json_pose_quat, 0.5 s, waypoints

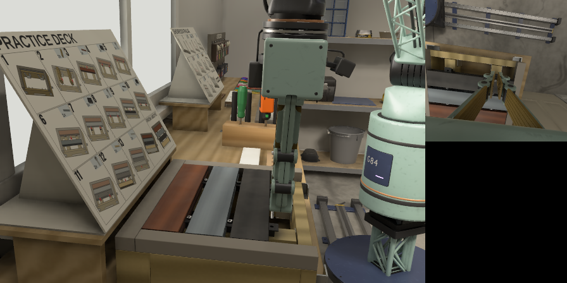R 867 553 132, 0 0 -100, 49 87 0, 8. Base. Camera 1185 1058 388, -35 -89 -28, -93 36 3
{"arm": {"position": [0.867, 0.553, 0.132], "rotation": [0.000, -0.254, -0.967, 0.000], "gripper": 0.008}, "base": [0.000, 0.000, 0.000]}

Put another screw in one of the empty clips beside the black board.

{"arm": {"position": [0.867, 0.553, 0.125], "gripper": 0.000}}
